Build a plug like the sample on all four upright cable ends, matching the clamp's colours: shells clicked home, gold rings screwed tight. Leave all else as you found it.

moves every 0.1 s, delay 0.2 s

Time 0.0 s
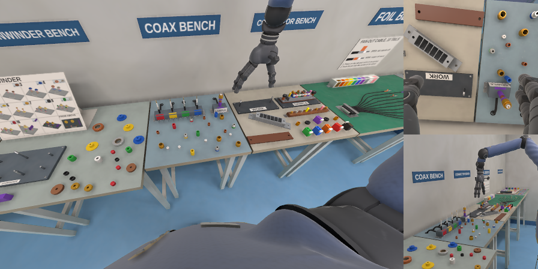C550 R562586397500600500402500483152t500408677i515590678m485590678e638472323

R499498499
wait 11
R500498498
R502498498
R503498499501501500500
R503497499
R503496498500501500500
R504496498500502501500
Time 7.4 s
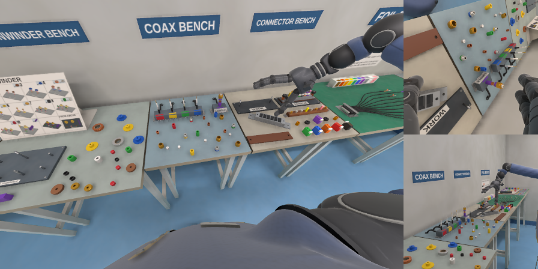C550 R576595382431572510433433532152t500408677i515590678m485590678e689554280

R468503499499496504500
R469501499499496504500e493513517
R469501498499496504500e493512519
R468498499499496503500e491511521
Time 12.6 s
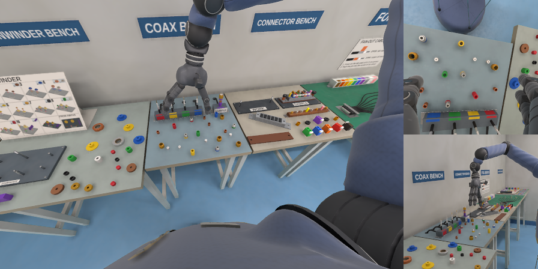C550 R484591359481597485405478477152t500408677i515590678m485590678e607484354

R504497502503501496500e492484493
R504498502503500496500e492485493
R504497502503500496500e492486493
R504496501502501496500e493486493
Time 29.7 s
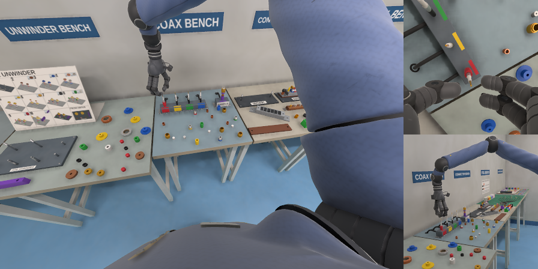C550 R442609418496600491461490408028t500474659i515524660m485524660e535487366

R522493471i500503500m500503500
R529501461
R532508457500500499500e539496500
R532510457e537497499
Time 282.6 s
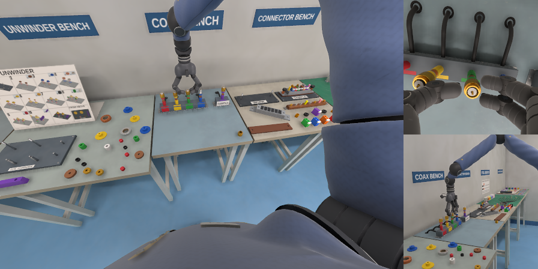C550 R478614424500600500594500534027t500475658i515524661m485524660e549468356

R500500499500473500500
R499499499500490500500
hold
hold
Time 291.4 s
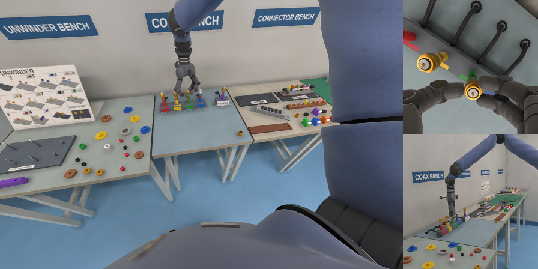C550 R478614424500600500577500564017t500480659i515520660m485519660e548469356

R499499499500529500500t500514492i500488494m500489493
R499499499500541500500t500514492i500487494m500487493
R499498499501549499500t500515493i500486494m500487494
R499498499500552500500
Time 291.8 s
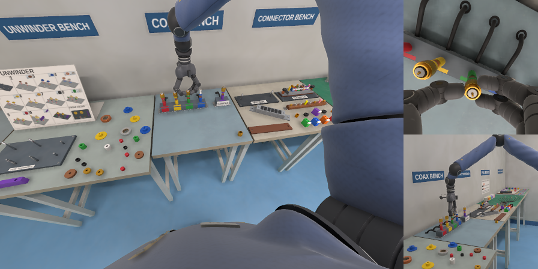C550 R478615424500600500589500545015t500481657i515519659m485517660e554474359

R499498499500553500500
R499499499500554500500t500514492i500486493m500486493e512522512
R499499499500554500500
R499499499500554500500
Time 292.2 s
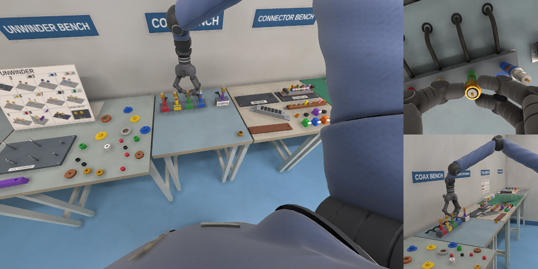C550 R478615424500600500597500474014t500481658i515518660m485517660e560481364

R500499499501553500500e512521510
R500499498501554500500
R500499498501553500500
R499499498501553500500e509519508
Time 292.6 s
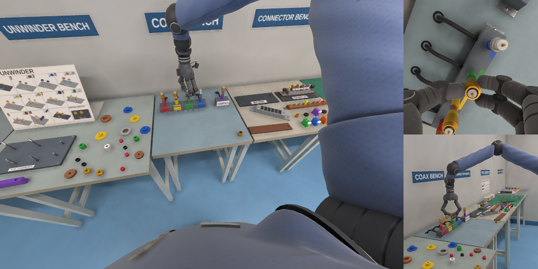C550 R478615425501600500550499413014t500481658i515518660m485517660e565489368

R499498498501552500500
R499498497501551500500
R499498497501551500500e507517506
R499498497501551500500
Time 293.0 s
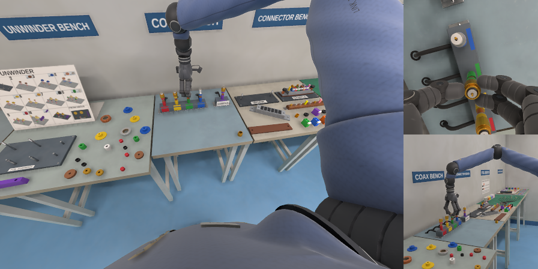C550 R478615425500600500476500403014t500481658i515518660m485517660e569496371

R499498497501551500500
R499498497500551499500e502517506
R498498497500551499500
R498498497500550499500e500514505
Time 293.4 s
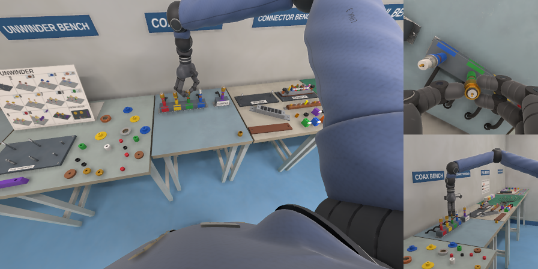C550 R479615424499600500417500444014t500480658i515518660m485517660e572503373

R498498497501542499500e498502501
R498498497501531499500e492488497
R497498497500522499500e489479494
R498498497500520499500e489482495
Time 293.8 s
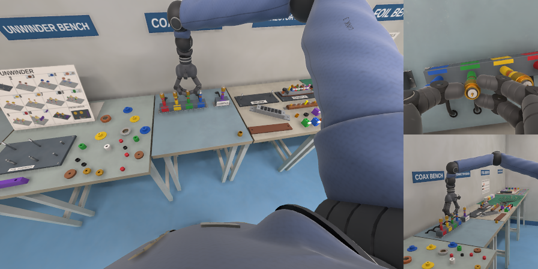C550 R479615424499600500401500510014t500480658i515518660m485517660e574507374

R498498498500520499500e493491497
R498498498500520500500e492491497
R498498498500520500500e493493498
R498499498500521499500
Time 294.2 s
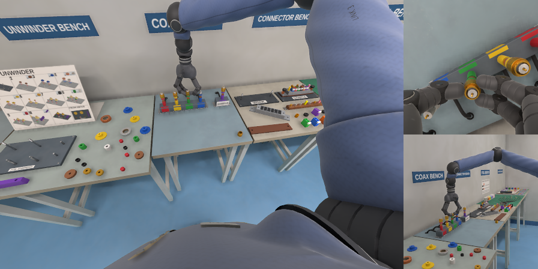C550 R479615424500600500409500541014t500480658i515517660m485517660e571500372

R497499498500521499500t500513493i500488493m500488493
R498498498499520499500t500514492i500487492m500487493e497507503
R498498498499520499500t500515492
R498498498500520499500m500486492e496502501
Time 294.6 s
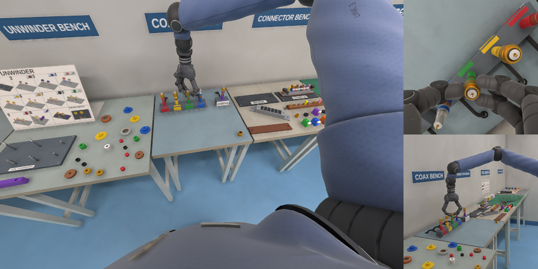C550 R479615424500600501425499566014t500480658i515517660m485517660e571499372

R498498499500517500500i500489493e495496499
R499498499500512500500e494493498
R500498499500495500500e500507503
hold
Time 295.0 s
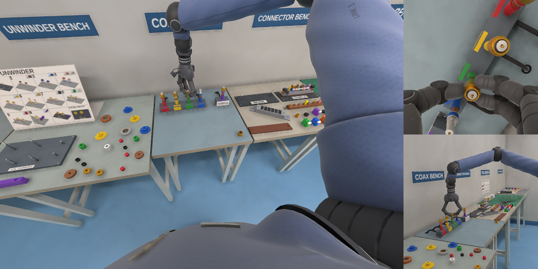C550 R478615424500600501445499584014t500480658i515514660m485519661e571499372

hold
hold
hold
Rt500507496i500495497m500492496
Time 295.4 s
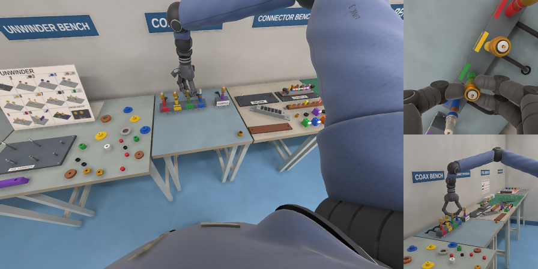C550 R478615424499600501442499581014t500481658i515515660m485519661e572500372

Rt500499500i500499500m500499500
Rt500498500i500501500m500501500
Rt500497500i500503500m500503500
Rt500497500i500504500m500504500
Rt500493500i500511500m500508500
R499498498t500490501i500515500m500509500
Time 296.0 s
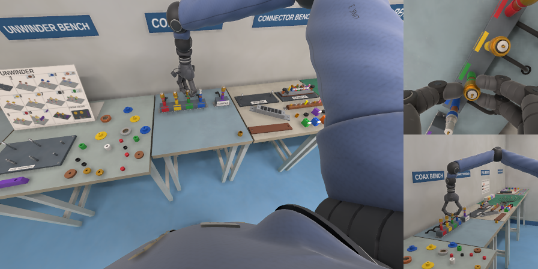C550 R479615424500600500442499581019t500478658i515517660m485521661e572500372

R499496498500499500500t500492501i500511500
R499490499500492500500t500496500i500505500m500504499
R501483498500485500500
R508478491500481500500
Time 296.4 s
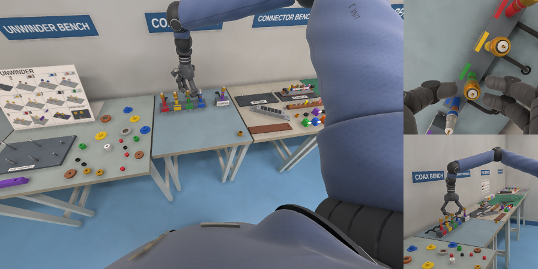C550 R479614424500600500440500580039t500468659i515530660m485530661e572500372

R518478483501481500500
R527484478501481500500e530485488
R532493474500481500500e534490488
R533501473499481500500e536495489
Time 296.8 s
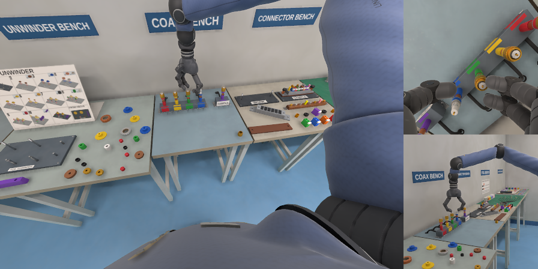C550 R484606419499600501421499562040t500468658i515531660m485531660e577494369

R533505472499482500500e537499489
R532506472499482500500e537500489
R532507472499481500500e536502488
R532508473500481500500e535503488
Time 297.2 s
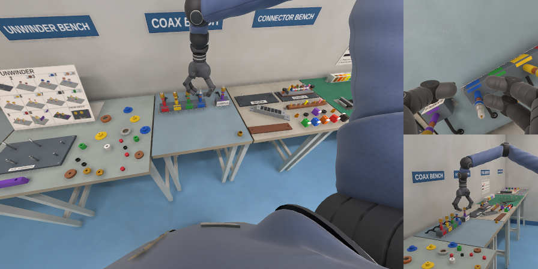C550 R497607408498600501408498538040t500468658i515531660m485531660e592490363

R532509473500482500500e535505488
R532510473499482500500e536505487
R532511473499481500500e534507487
R532511473499481500500e533508486
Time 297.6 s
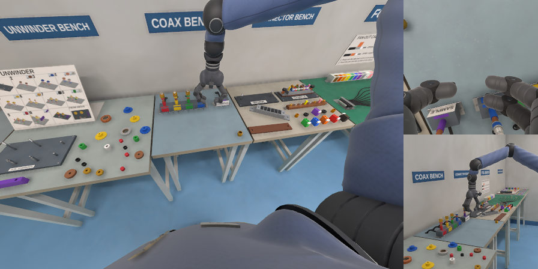C550 R511611398498600501401498512040t500468658i515531660m485531660e607490358

R532511473499482500500e533508485
R532512473499482500500e533510485
R531512474499481500500e532511485
R531514474500481500500e532512484
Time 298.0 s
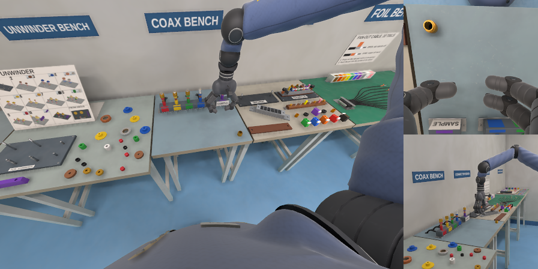C550 R525617387497600499401497484040t500468658i515531660m485531660e621492351

R530514474500481500500e532512483
R531514473499481500500e531513482
R529514475499481500500e530516483
R525513478499482500500e529523486
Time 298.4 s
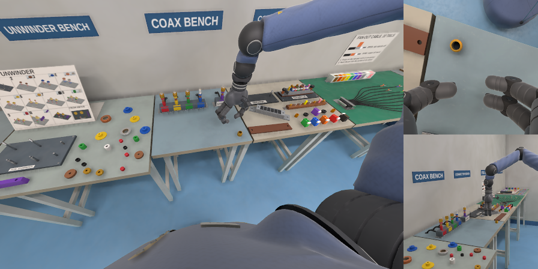C550 R538623376497600499410496457040t500468658i515531660m485531660e634497344

R521511482500482500500e527528489
R515509487500482500500e519521492
R509506492499482500500e509511496
R503503495499488499500e504504499
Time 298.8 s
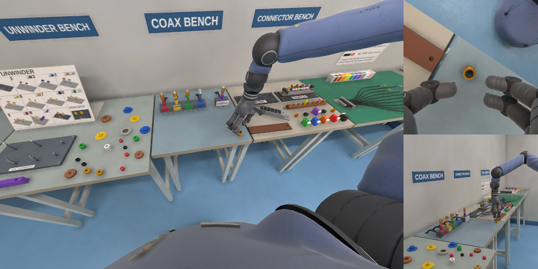C550 R548629368497600497424495435040t500468658i515531660m485531660e646505338

R500500498e502503500
hold
hold
hold
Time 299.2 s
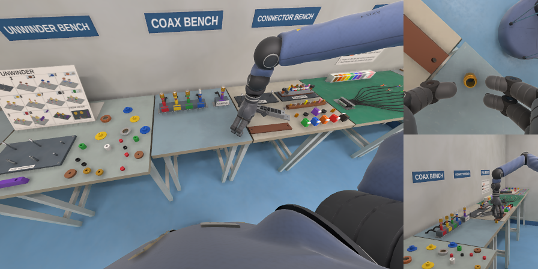C550 R550630366498600496434495425040t500468658i515531660m485531660e648507337

hold
R498506499t500508500i500495500m500495500
R498514499
R499518498i500495500m500495500
R499516498501500501500i500495500m500495500
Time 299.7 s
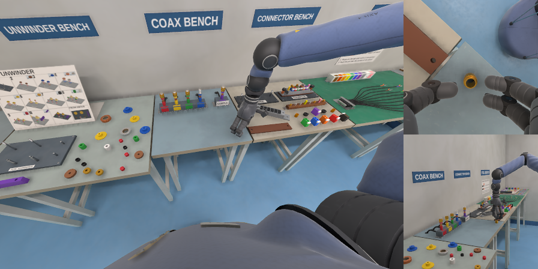C550 R550632366498600496434495425034t500472659i515528660m485529660e648508338

R499513498i500495500m500495500
R499508499t500501500i500495500m500495500
R499504499t500502500i500495500m500495500
Rt500503500i500495500m500495500
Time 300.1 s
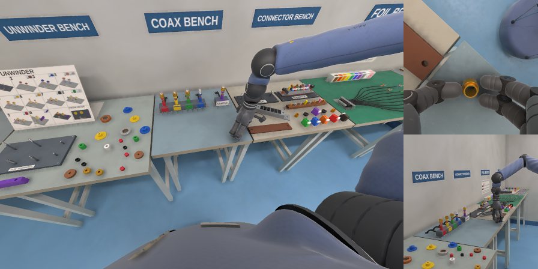C550 R549639366497600496434495425024t500476659i515522660m485522660e648512340

Rt500504500i500495500m500495500
Rt500504500i500495500m500495500
Rt500499500i500499500m500499500
Rt500502498i500498498m500499499
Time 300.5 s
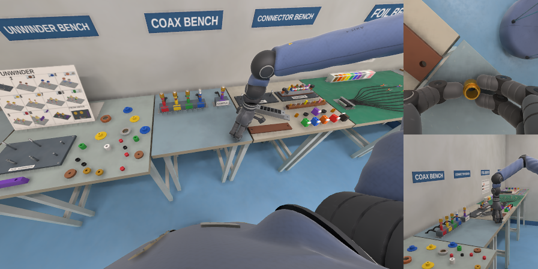C550 R549640366497600496434495425017t500478659i515517660m485517660e648513340

Rt500505496i500496497m500497497
Rt500507496i500494497m500495497
R499497499500499500500
R498492501500492500500t500507497m500495498e498493499
R496487504500485500500i500494497
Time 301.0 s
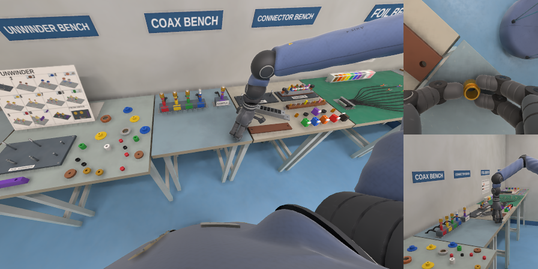C550 R550640366497600496434495425015t500479658i515517660m485516659e648513340

R490482509499482500500t500507498
R485479515499481500500
R481478520500481500500
R478478522500481500500
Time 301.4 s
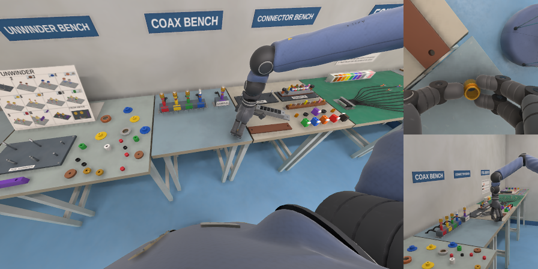C550 R548636368497600495448495415014t500480658i515517660m485516659e645509341

R477479523500481500500e474483513
R477480525500481500500e472483513
R477482524500482500500e472485513
R477482524500482500500
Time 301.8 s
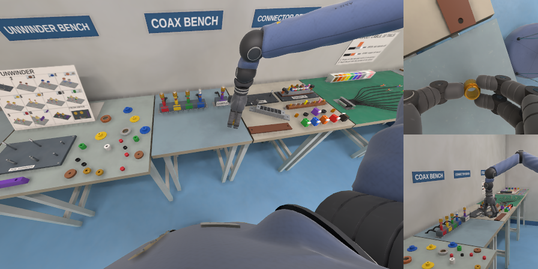C550 R539627377499600494473494404014t500480658i515517660m485516660e635502346

R476482525500481500500
R477483525500481500500
R477484524500482500500
R476484525500481500500e467487511
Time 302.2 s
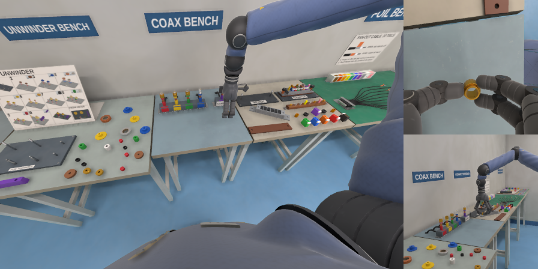C550 R530620388501600493500493400014t500480658i515517660m485516660e622495352

R476485525500481500500e466486510
R475484525500482500500
R476485525500482500500
R476486525500481500500
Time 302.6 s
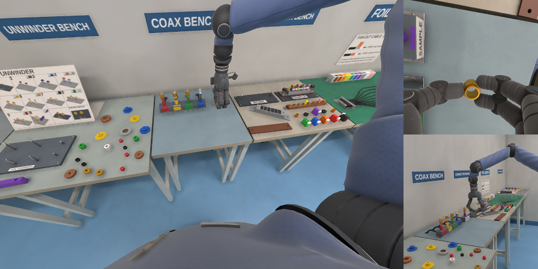C550 R521614399503600492527492404014t500480658i515517660m485516660e609489356

R476487525500481500500
R475487525501481500500
R476488525501481500500e461491506
R478489523500482499500
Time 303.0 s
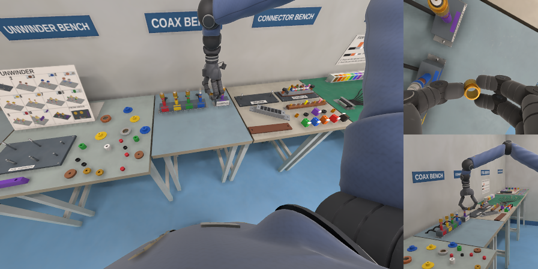C550 R511609410505600492552491415014t500480658i515517660m485516660e594485360

R480491520500482499500
R484494516500482500500
R489497511501481500500
R493499506501482500500
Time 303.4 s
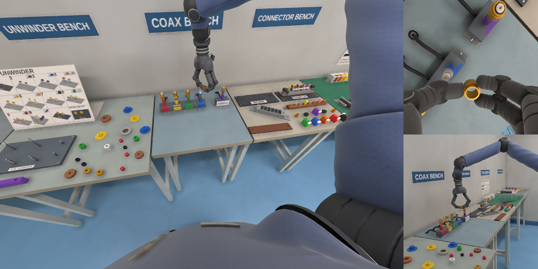C550 R502604420507599493573490432014t500480658i515517660m485516660e579481362

R496500502501489500500
R498499500500496500500
hold
hold
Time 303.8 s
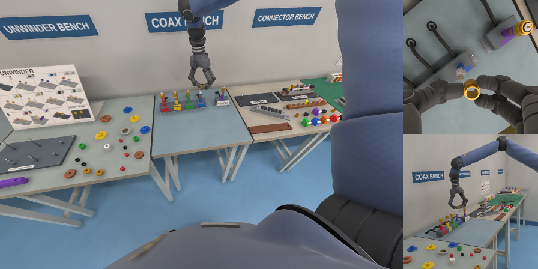C550 R499604424509600495587490451014t500480658i515517660m485516660e573479362

R496500503
R493502507
R492503508
R493504506
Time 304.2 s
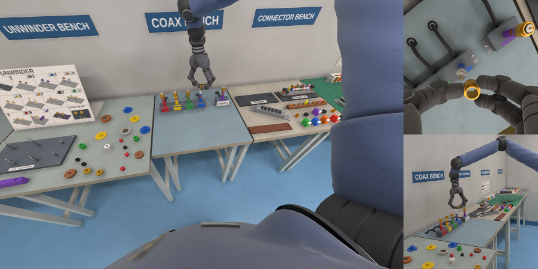C550 R499605425509600495587490451014t500480658i515517660m485516660e572480362

R496504502
R498504500
R500504499
R500506499
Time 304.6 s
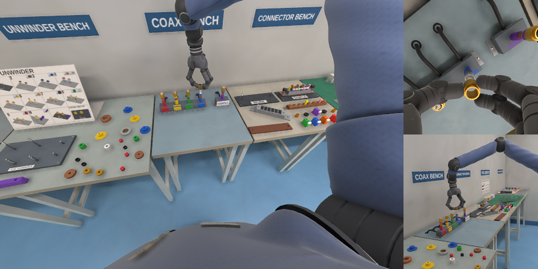C550 R496607427509599495587490451014t500480658i515517660m485516660e568482364

R499509499
R499512499
R499511499t500506497i500492496m500494497
R499507499e502512506
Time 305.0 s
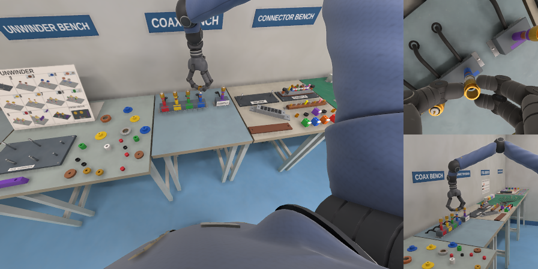C550 R496610428509599495587490451014t500480658i515517660m485516660e569484365

R499504499e504514507
R498503498e504514507
R498503498
hold
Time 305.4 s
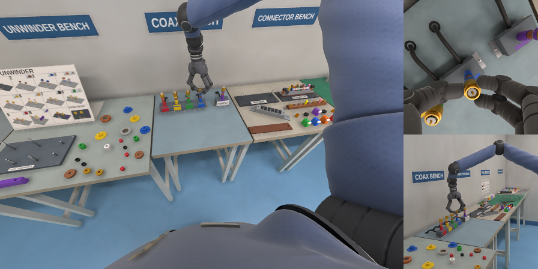C550 R496614428509600495587490451014t500480658i515517660m485516659e570487367

hold
R499503498500507500500
R499503498500514500500t500505499i500492497
R499502498502517502500
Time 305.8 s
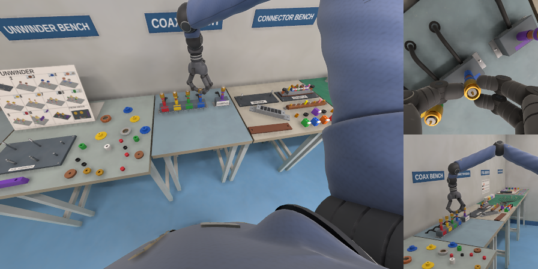C550 R496614428509600495587490451014t500480658i515518660m485516659e570489368

R499502498503517504500
R499502498504517505500
R499502498505520505500
R498502498504531503500
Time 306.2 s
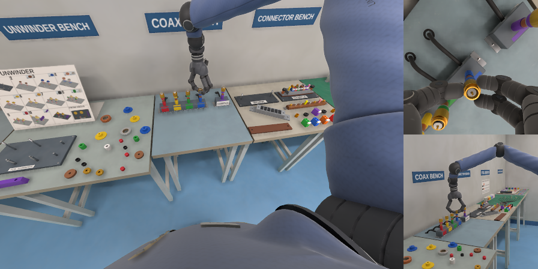C550 R497614428505600496574494433014t500480658i515517660m485516659e576492368

R498503499502543501500e510518506
R498503499500550500500
R498502498500552500500
R499502498500552500500e506518506
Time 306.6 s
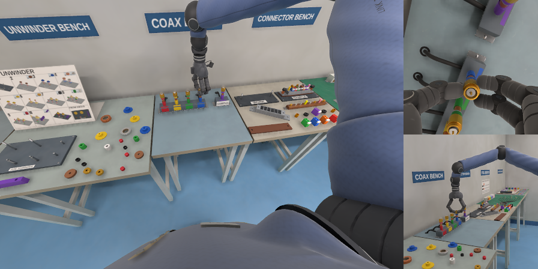C550 R496614428500600500540500408015t500479659i515517659m485515659e583496369

R499502498500552500500t500507497m500496499
R499502498501551500500
R499502498501552500500e504516505
R499502497500551500500
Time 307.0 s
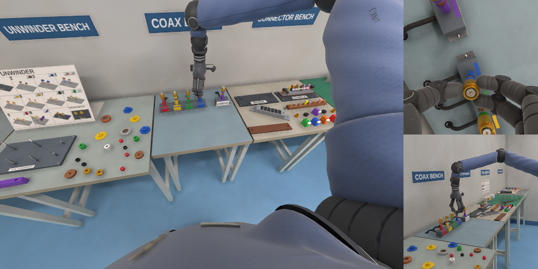C550 R497614428500600500468500405015t500479659i515517659m485515659e586503371

R499502497500552500500
R499502497500552500500e502516505
R499502497500552499500
R498502496500551499500
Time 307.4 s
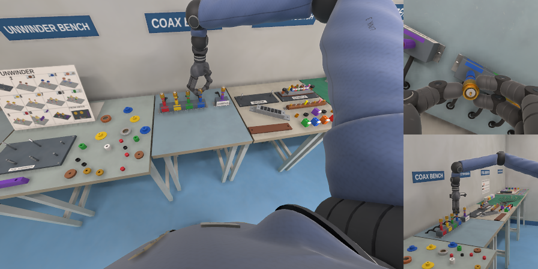C550 R497615428500600500413500451015t500478659i515516659m485514659e588508372

R498502496500549499500e500511503
R498502496500548500500e497498500
R498502496500547499500e497498500
R498502496500549499500e499506502
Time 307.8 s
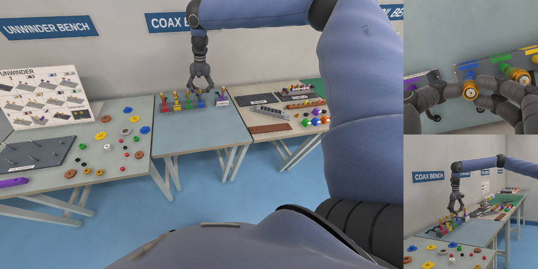C550 R497615428500600500402500522015t500478659i515516659m485515659e589512373

R497502496500550500500e500513504
R497502496500548500500e498501501
R497502496500546500500e495498501
R496502496500535499500e494501502
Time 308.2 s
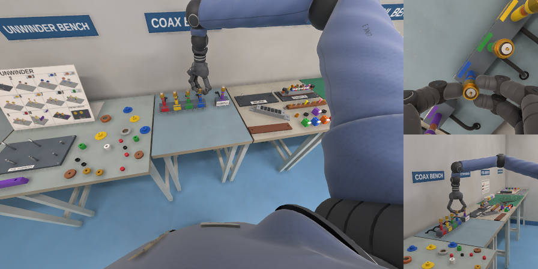C550 R497614428500600500439500579015t500478659i515516659m485515659e589512373

hold
R496502497500504500500
hold
R499498499
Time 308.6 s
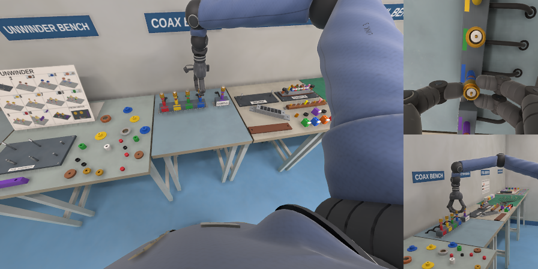C550 R497614428500600501482500598015t500479659i515517660m485516659e588511373

hold
hold
hold
hold
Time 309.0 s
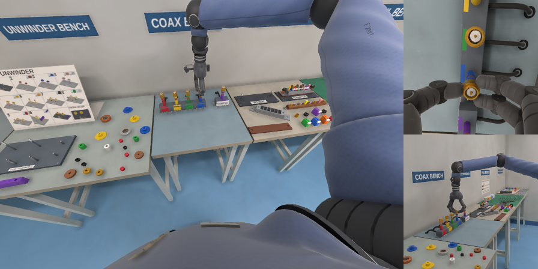C550 R497614428500600501482499598015t500479659i515517660m485515659e589511373

R500498499
hold
hold
hold
R497501498t500505497i500495497m500498499e496500501
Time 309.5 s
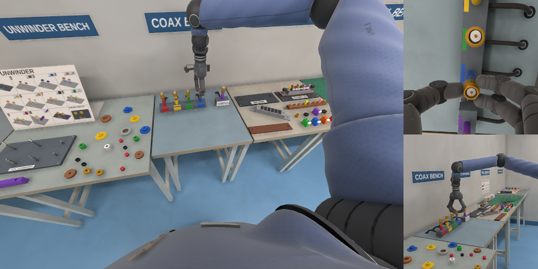C550 R497614428500600501482499598015t500479659i515517660m485515660e590511373

R496503497t500501500i500499500m500499500e493497501
R495503497499501499500t500499500i500501500m500501500e493498501
R496502497t500497500i500503500m500502500e495500501
R497500497t500496500i500504500m500503500e497498500
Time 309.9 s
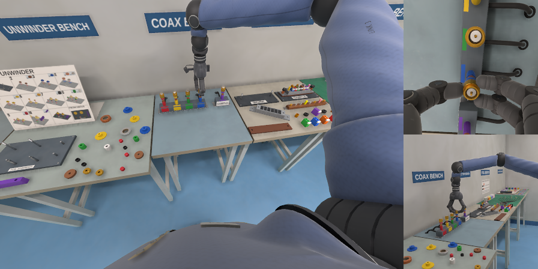C550 R497614428500600501483499598016t500479659i515517660m485516659e589510372

R498496497500498500500t500495500i500506500m500506500e498495499
R498493498500492500500t500498500m500507501e500500500
R499493498500483500500m500506501
R500496499500469500500m500503500
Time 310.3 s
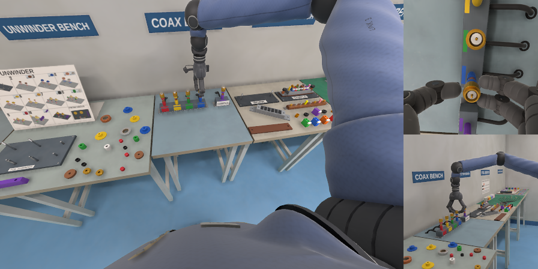C550 R496614427500600500481500598025t500474659i515522660m485521659e588508372

R500497499500456500500m500500501e497492498
R500498499500451500500m500499500
R500498499500449500500e495488497
R500499499500449500500
